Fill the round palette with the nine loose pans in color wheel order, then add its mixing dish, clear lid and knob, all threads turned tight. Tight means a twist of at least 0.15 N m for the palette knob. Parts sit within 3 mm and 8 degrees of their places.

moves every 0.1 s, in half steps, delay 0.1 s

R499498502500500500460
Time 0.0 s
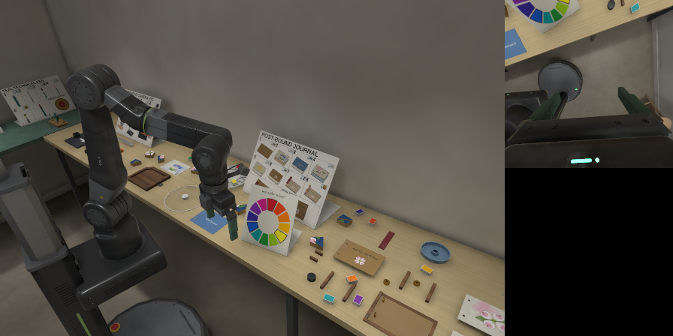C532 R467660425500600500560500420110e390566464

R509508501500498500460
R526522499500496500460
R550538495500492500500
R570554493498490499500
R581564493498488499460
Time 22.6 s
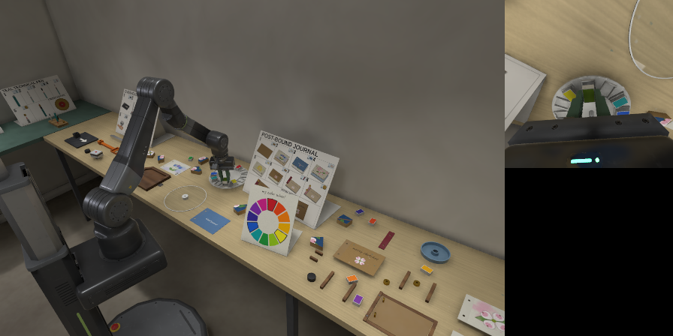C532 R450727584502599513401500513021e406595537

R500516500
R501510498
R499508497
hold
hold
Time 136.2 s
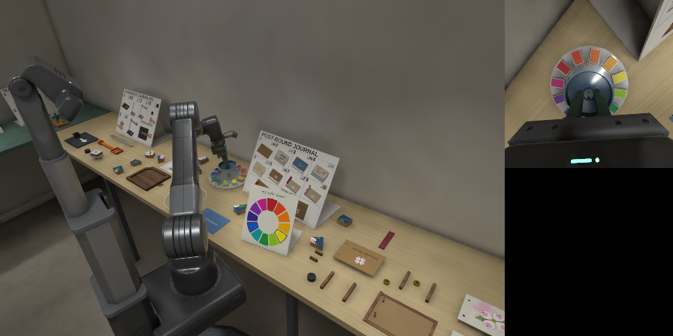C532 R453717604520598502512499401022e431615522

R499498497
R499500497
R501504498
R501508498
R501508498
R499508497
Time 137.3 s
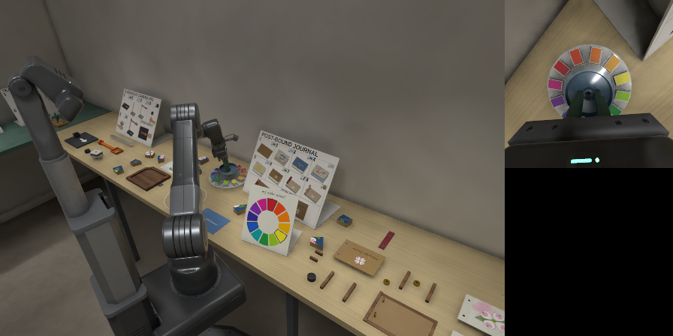C532 R453722604519598502512500401022e432617524

R499510497
R501510498
R501508498
R499508497
R499508497
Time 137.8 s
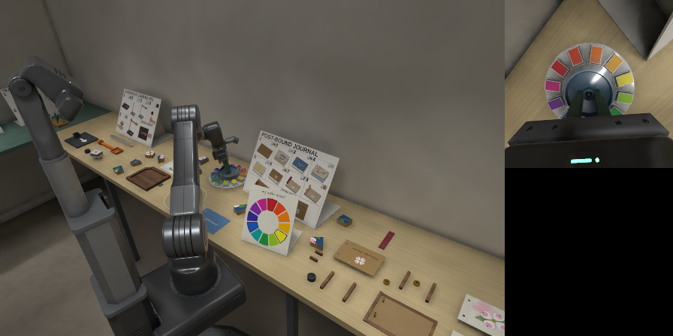C532 R453725604519598502512500401022e432618525

R499508497
R499508497
R499508497
R499510497
R499510497
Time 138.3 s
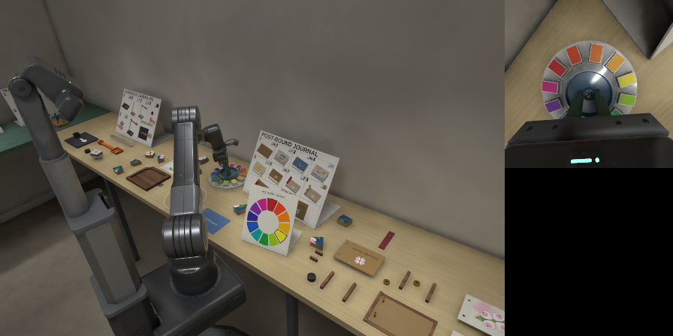C532 R453728604519598502512500401022e432620525

R499510497
R501508498
R501506498
R499502497
hold
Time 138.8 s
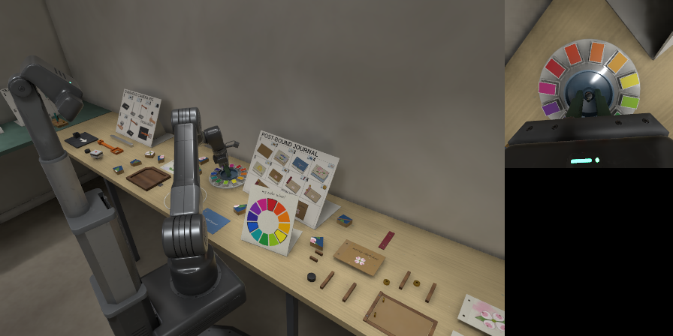C532 R453730604520598502512500401022e432622526

hold
R499498497
hold
hold
hold
R501498498500500500521
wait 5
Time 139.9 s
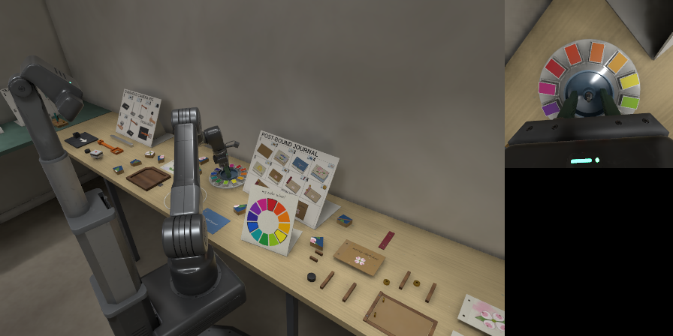C532 R453731604520598502512500401043e432622526

R499494497
R499478497
R496462495500498500500
R481454484502486501500
R465456472500470504500
R445470460499452506500
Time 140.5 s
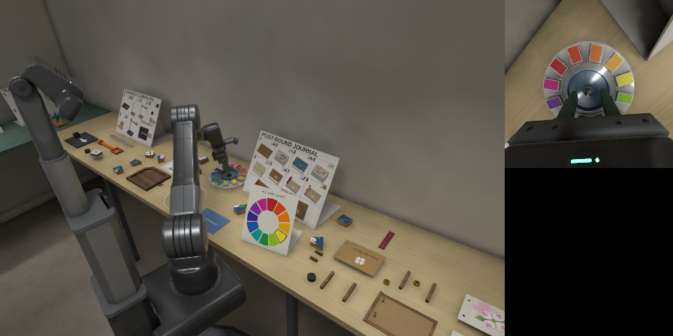C532 R452724603519598503516500401043e431617524

R432492450496440507500
R426502444496436507500
R426502444496436507500
R426500441494436506500
R426500441494434506500
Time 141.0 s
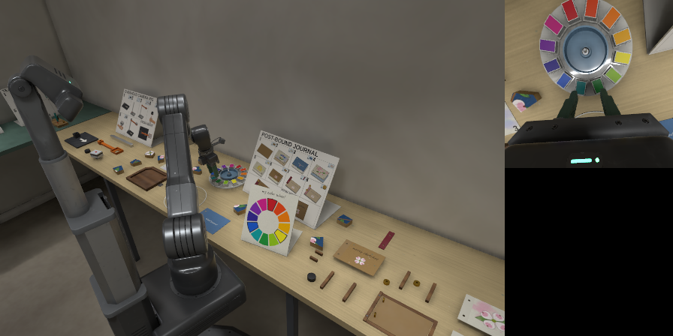C532 R435722590510599508564500423043e424604514

R426502441492434505500
R427502442492436505500
R427502442491436504500
R430504442491436504500
R439506447492442502500
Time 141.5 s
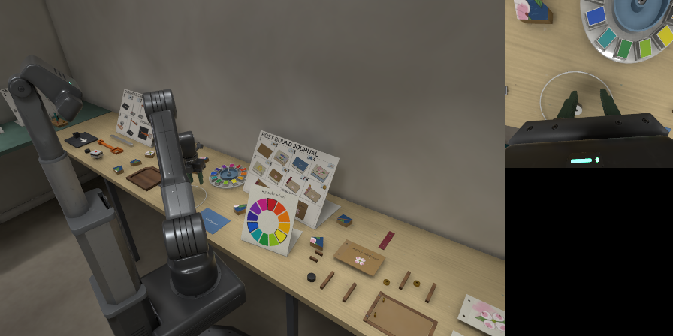C532 R415722575502600505596500473043e416598507

R449506457493454500500
R466506470496468500500
R481506481497480501500
R492504490499490502500
hold
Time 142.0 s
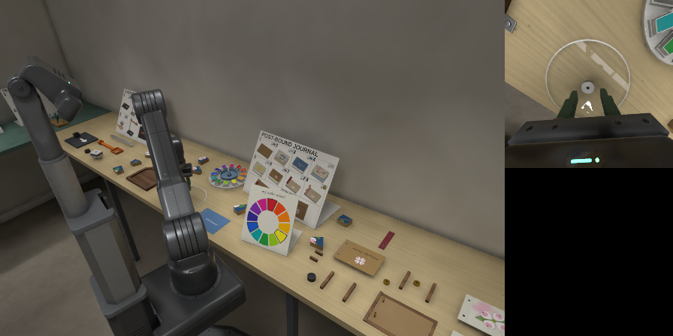C532 R403724565500600501599500511043e410596503

hold
hold
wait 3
R503500499
hold
hold
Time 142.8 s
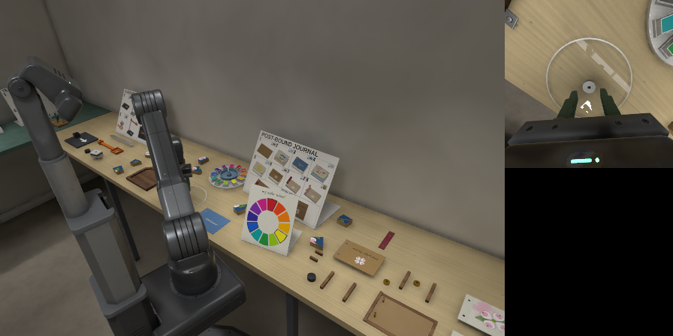C532 R403725565500600500599500512043e410597504

R500498500
hold
R501502498
R501516498
R500532500
R500536500
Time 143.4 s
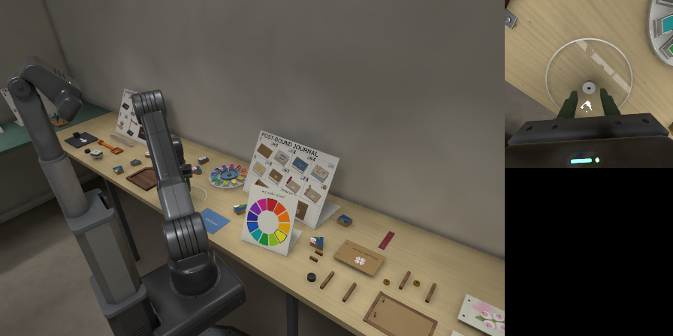C532 R403726565500600500599500512043e409597504

R501532498
R501522498500500500500
R501514498
R501506498
hold
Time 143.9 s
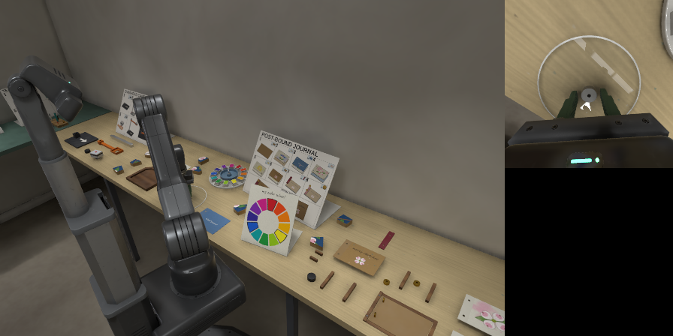C532 R403734565500600500599500512043e408602508

hold
R501498498500500500460
R501498498500500500460
R500498500500500500460
hold
R501500498500500500461
hold
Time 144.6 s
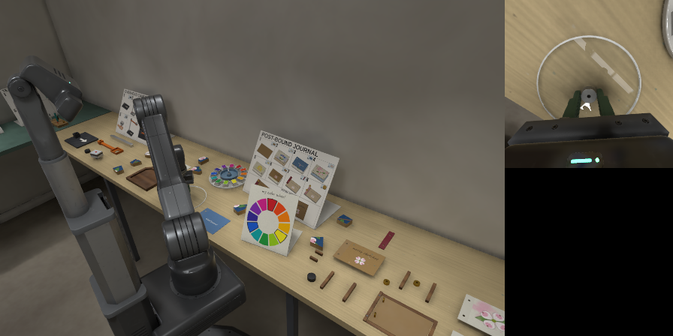C532 R403734566500600500599500512029e408602508

R501496498
R501476498
R504454500
R521434512
R542428530
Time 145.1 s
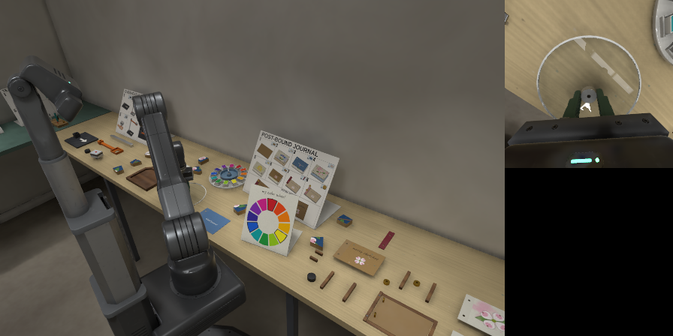C532 R404728566500600500599500513029e409599506

R564446548
R579472559
R586490563
R586494563
R586498563
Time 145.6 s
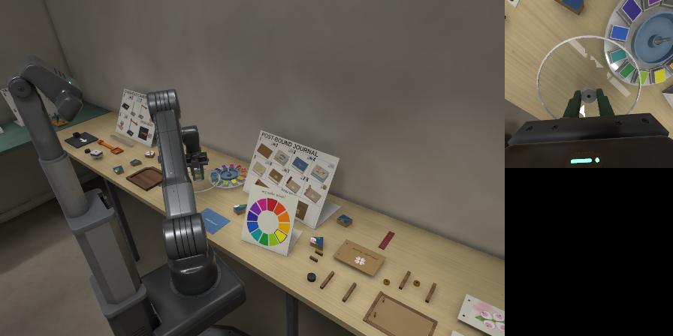C532 R422718580500600499599500513029e420599509

R586498563
R586498563
R585498560
R575498554
R562498544
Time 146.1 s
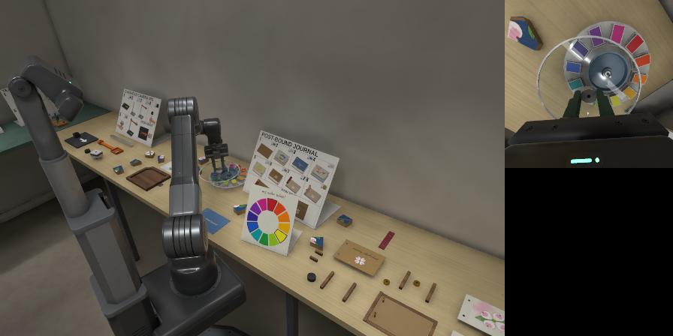C532 R445718598500600499599500513029e432609519

R542496530
R526496518
R510496506
R503498499
hold
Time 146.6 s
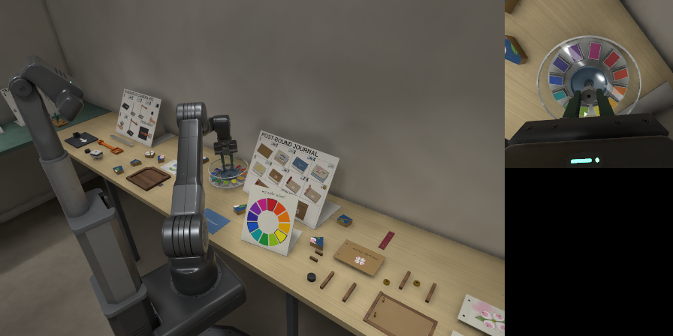C532 R453718604500600500599500512029e438616523

hold
hold
hold
hold
hold
hold
R498496496
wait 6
R500498500
R500502500
R500504500
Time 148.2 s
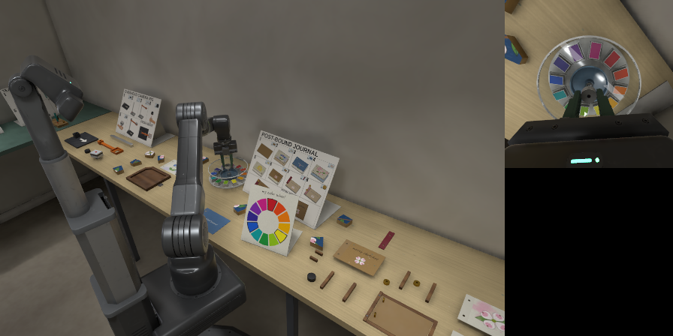C532 R453718604500600500599500512029e438616523

R499506497
R499508497
R499510497
R499510497
R499508497
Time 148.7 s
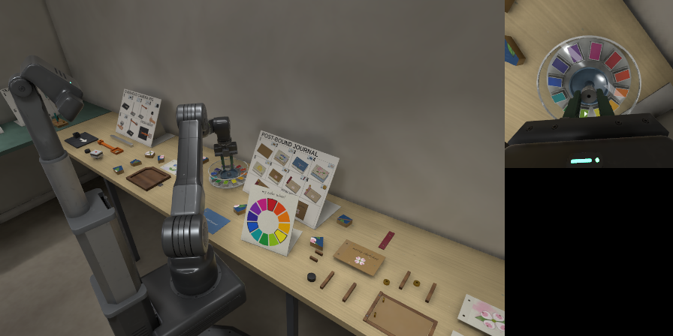C532 R453721604500600500599500512029e438617524

R499508497
R499508497
R499510497
R501508498
R501508498
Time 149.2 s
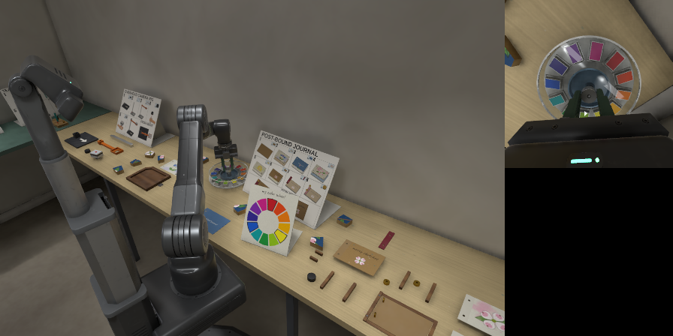C532 R453724604500600500599500512029e438619525

R499508497
R499508497
R499504497
hold
hold
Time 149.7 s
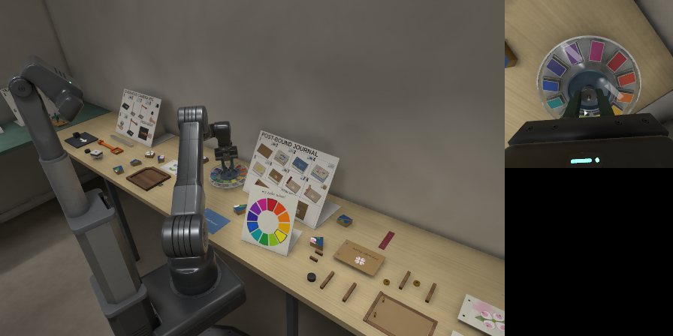C532 R453726604500600500599500512029e438620526

R499500497500500500514
hold
hold
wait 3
R499488497
R499466497
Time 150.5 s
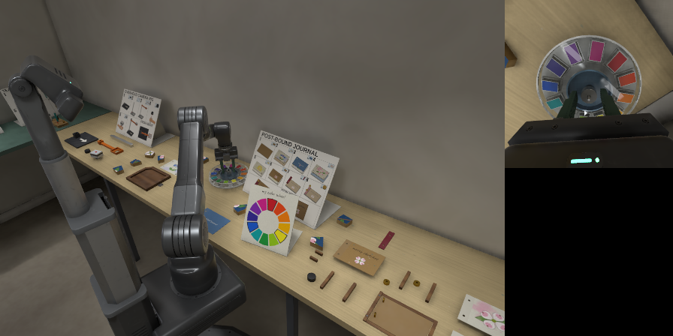C532 R453727604500600500599500512043e438620526

R496452479500496500500
R489454440500490500500
R482468405500484500500
R479482392500482500500
R478494389500482500500
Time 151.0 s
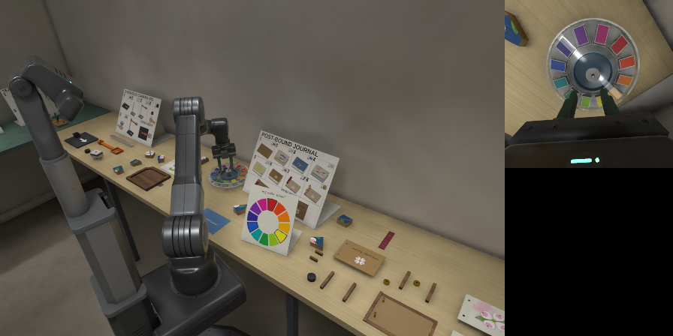C532 R451718593500600500598500519043e437607518

R478498389500484500500
R478498389500484500500
R478498389498482499500
R481498388498482499500
R484498387500482500500
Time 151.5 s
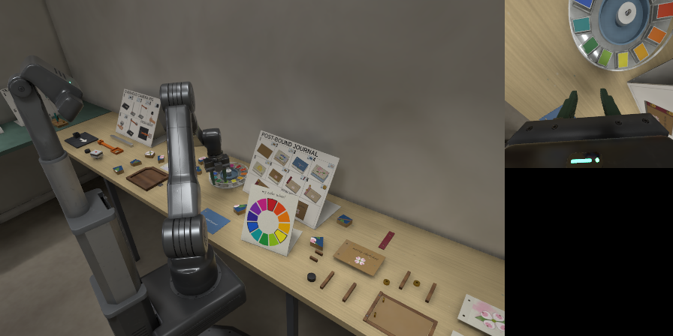C532 R445717564500600500594500535043e433590502

R486498387500482500500
R493498388500482500500
R500498388497482501500
R505500386497482501500
R511500388500484500500
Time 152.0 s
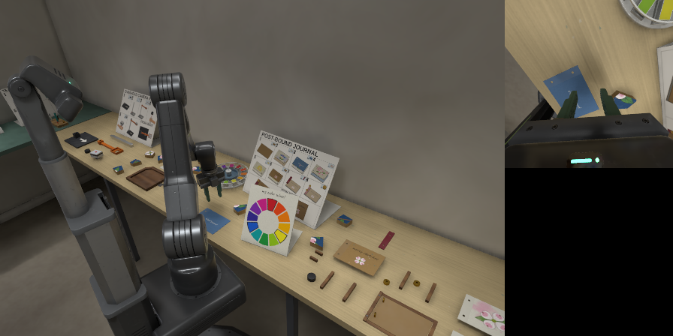C532 R443717534500600500587500550043e432579488

R519498390500484500500
R528498391500482500500
R536500393498482499500
R544500396498482499500
R553500401500482500500
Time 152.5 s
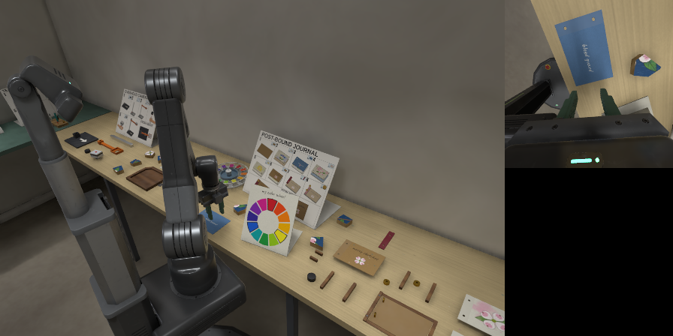C532 R449717505500600500577499563043e435572475

R559498405500484500500
R566498409498484499500
R572500415498482499500
R578500421498482499500
R584500427500482500500
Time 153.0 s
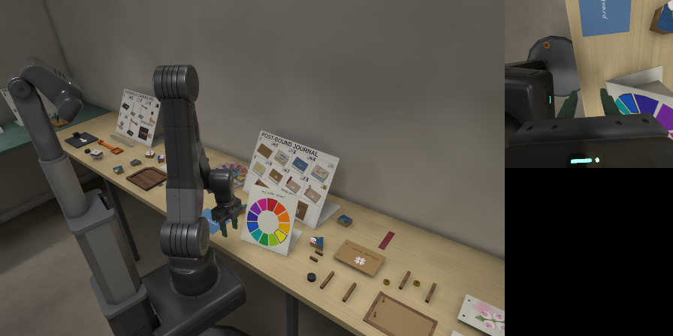C532 R465717481500600500566500575043e446569467

R591500431500482500500
R595500436498484499500
R597500439498484496500
R598498442499482497500
R601498444498482499500
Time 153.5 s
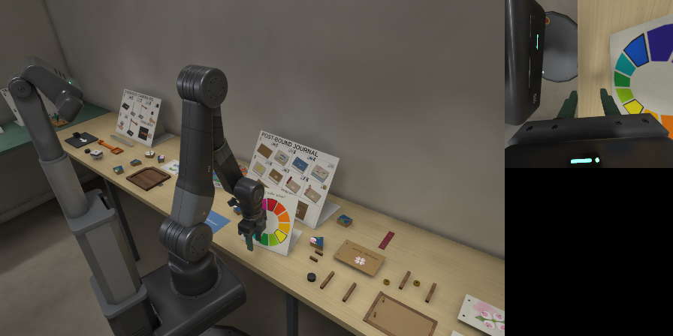C532 R488717463499600501553500585043e464569459

R603500445498482499500
R602500447499482497500
R602502447499482497500
R601506449498482499500
R594514452498484499500
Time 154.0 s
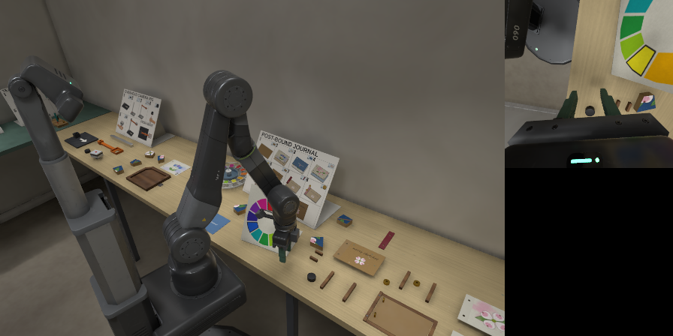C532 R515717448500600501538499592043e481573450

R578524460498486499500
R554530472498490499500
R530528485498492499500
R513520494
R503508499499498497500
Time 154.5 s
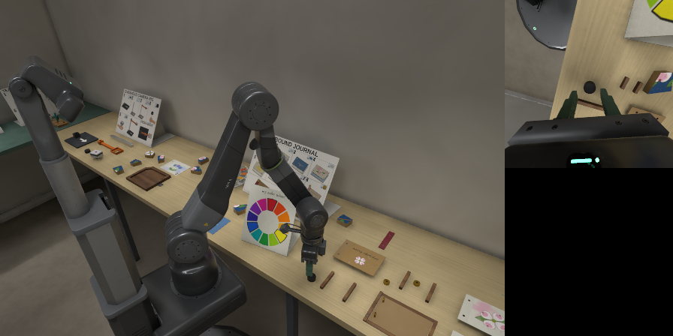C532 R532724439499600500527500596043e496580446

hold
hold
hold
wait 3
R499500502
hold
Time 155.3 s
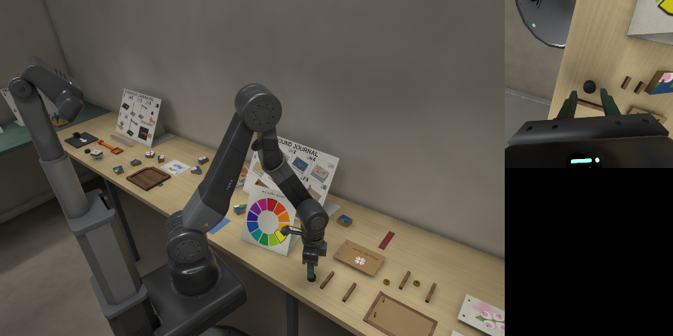C532 R533725439500600500526500596043e497581446

R499500502
hold
hold
R499518502
R499536502
R502540501
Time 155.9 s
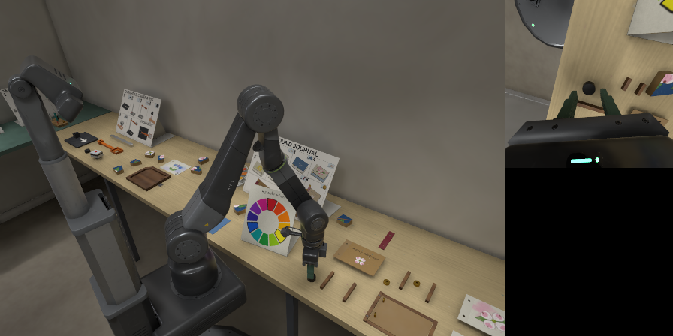C532 R533728440500600500526500596043e499582447

R500532500
R498522499
R497514501
hold
hold
